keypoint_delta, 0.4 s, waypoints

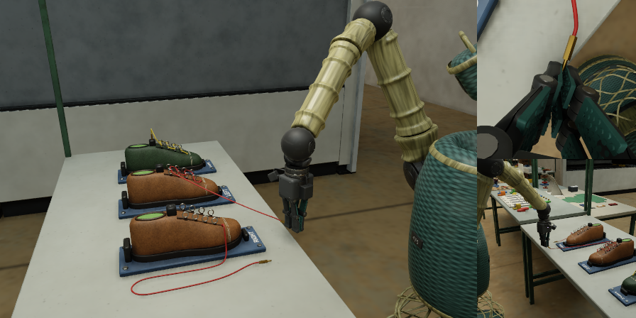R 146 558 986, -1 100 0, 81 1 59, 2. Camera 1426, 0 35 94, 100 1 0

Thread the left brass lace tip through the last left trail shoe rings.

R465513517503499502496499496
